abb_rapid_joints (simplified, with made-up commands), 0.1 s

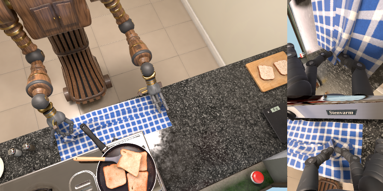R joints 9 -7 104 8 -76 79, 621 -149 64, 59 23 -77, 22 -97 -12, 1, tips 0 -13 145, 23 100 131, 0 5 147, -23 96 135. L joints 4 21 97 13 -57 3, 631 380 28, 70 9 -71, -72 5 -69, 10, tips 0 13 145, 23 -101 130, 0 -14 147, -23 -98 133. Torso joints 828. Camera 976 56 1257, -32 20 -93, 37 93 7
T_ROB_R: MoveAbsJ [8.7,-6.5,103.7,7.6,-75.6,79.2], v10, fine, tool0;
T_ROB_R: g_MoveTo 0.9;
T_ROB_R: Set_thumb [0.0,-13.1,145.1];
T_ROB_R: Set_index [23.0,100.4,130.8];
T_ROB_R: Set_middle [0.0,5.5,146.8];
T_ROB_R: Set_ring [-23.0,96.3,134.5];
T_ROB_L: MoveAbsJ [4.5,20.6,96.8,12.9,-57.0,3.1], v10, fine, tool0;
T_ROB_L: g_MoveTo 9.8;
T_ROB_L: Set_thumb [0.0,13.1,145.0];
T_ROB_L: Set_index [23.0,-101.4,130.3];
T_ROB_L: Set_middle [0.0,-14.4,146.7];
T_ROB_L: Set_ring [-23.0,-97.9,133.2];
Set_torso [828.4];

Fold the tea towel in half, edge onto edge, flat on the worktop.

T_ROB_R: g_MoveTo 0.0;
T_ROB_R: Set_thumb [0.0,-12.1,144.8];
T_ROB_R: Set_index [23.0,99.9,131.3];
T_ROB_R: Set_middle [0.0,4.1,146.0];
T_ROB_R: Set_ring [-23.0,100.7,130.1];
T_ROB_L: MoveAbsJ [4.9,20.5,96.7,12.9,-57.3,3.0], v30, fine, tool0;
T_ROB_L: g_MoveTo 48.5;
T_ROB_L: Set_thumb [0.0,35.1,145.0];
T_ROB_L: Set_index [23.0,-102.3,129.3];
T_ROB_L: Set_middle [0.0,-33.3,146.7];
T_ROB_L: Set_ring [-23.0,-102.2,129.1];
